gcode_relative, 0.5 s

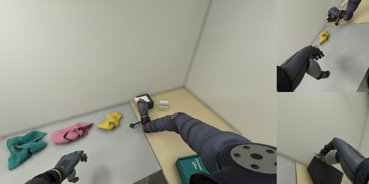R 697 -343 91, 89 -25 -38, 36 -10 93, 0, tips 15 40 124, 20 51 126, 4 51 125, -13 49 122, -28 49 110. L 400 108 151, 6 -4 -100, -83 55 -7, 57, tips 15 -10 124, 21 -83 125, 4 -83 125, -12 -83 122, -27 -85 109. Base. Head -28 40. Camera 126 -40 744, 68 -36 -64, -47 -88 0

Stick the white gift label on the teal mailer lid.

T1 G91 G1 X0.0 Y0.7 Z62.6
T2 G91 G1 X0.0 Y0.0 Z0.0 A0.0 B0.0 C0.0 S57.0
